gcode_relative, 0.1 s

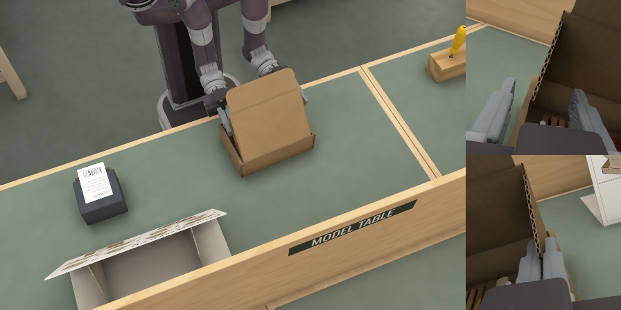R 530 -99 111, 99 -9 -13, -10 -99 -9, 6. L 530 101 112, 99 10 -13, 11 -99 9, 60. Base. Camera 1353 -405 1380, -50 18 -85, 41 91 -4

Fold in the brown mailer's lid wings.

T1 G91 G1 X-0.6 Y-1.0 Z0.1 A-0.6 B0.0 C0.9 S0.0
T2 G91 G1 X-18.8 Y5.1 Z3.9 A-0.3 B0.7 C0.5 S59.9
